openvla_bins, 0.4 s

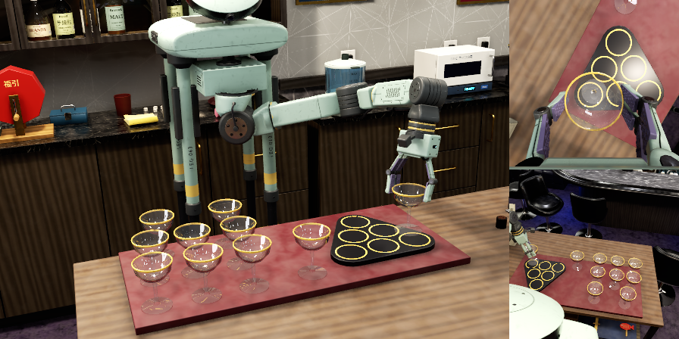R 378 56 1454, -14 98 14, -72 -20 67, 83. Base. Camera 714, -5 -94 -33

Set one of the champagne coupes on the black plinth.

142 144 134 129 128 127 164 128 128 128
